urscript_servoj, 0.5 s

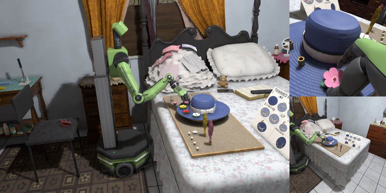R joints 18 33 109 -95 79, 550 -403 103, 38 6 -92, 28 -96 5, 31, tips 16 15 124, 15 79 126, 6 43 73, -10 40 64. Torso joints 534. Base. Camera 139 -2205 872, 5 93 -36, 99 -8 -7
servoj([0.3106, 0.5709, 1.8942, -1.6628, 1.3866])
rq_move(172)
set_thumb([0.016, 0.015, 0.124])
set_index([0.015, 0.079, 0.126])
set_middle([0.006, 0.043, 0.073])
set_ring([-0.010, 0.040, 0.064])
set_torso([0.534])
set_base([0.000, 0.000, 0.0000])

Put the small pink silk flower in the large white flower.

servoj([0.3283, 0.5438, 2.0048, -1.7849, 1.2870])
rq_move(171)
set_middle([0.006, 0.043, 0.074])
set_ring([-0.010, 0.040, 0.065])
set_base([0.000, 0.000, -0.0001])
